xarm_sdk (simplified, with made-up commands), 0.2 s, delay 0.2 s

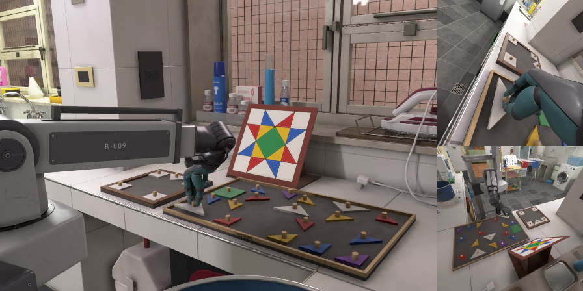R 547 -113 908, 0 0 -100, 49 87 0, 5, tips 15 38 122, 24 61 122, 6 54 122, -8 30 72, -17 31 64. Base. Camera -388 -659 1307, 87 44 -21, 44 -90 -3
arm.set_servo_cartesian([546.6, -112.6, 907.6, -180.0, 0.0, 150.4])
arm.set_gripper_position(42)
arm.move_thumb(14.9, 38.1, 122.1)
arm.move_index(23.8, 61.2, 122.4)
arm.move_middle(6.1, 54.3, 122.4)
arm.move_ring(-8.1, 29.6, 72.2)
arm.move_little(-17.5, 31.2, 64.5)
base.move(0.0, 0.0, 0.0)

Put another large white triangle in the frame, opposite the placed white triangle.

arm.set_servo_cartesian([551.5, -91.5, 936.6, -180.0, -0.1, 150.5])
arm.set_gripper_position(0)
arm.move_thumb(15.4, 41.4, 121.2)
arm.move_index(23.3, 58.3, 121.7)
arm.move_middle(6.3, 54.0, 122.2)
arm.move_ring(-8.2, 29.5, 70.1)
arm.move_little(-16.7, 31.2, 64.2)
